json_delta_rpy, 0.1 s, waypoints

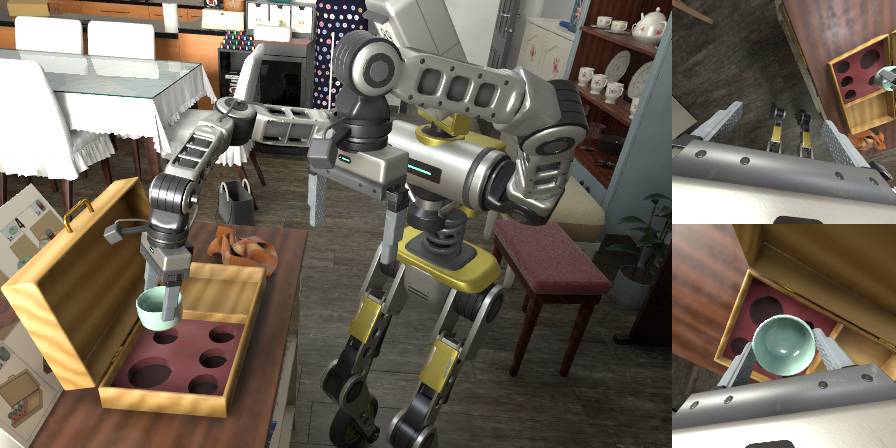R 605 -187 149, 21 -4 -98, -17 -99 0, 78. L 513 168 411, 0 0 -100, 0 -100 0, 110. Base. Camera 941 513 726, -66 -57 -48, -68 73 6

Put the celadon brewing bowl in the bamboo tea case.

{"right": {"position": {"x": 23.3, "y": 13.5, "z": -3.8}, "rotation": {"roll": 0.3, "pitch": -0.4, "yaw": -0.7}, "grip": 0.67}, "left": {"position": {"x": -0.4, "y": -0.7, "z": 0.6}}, "base": {"forward": 0.3, "left": 0.0, "turn_left": -0.1}}
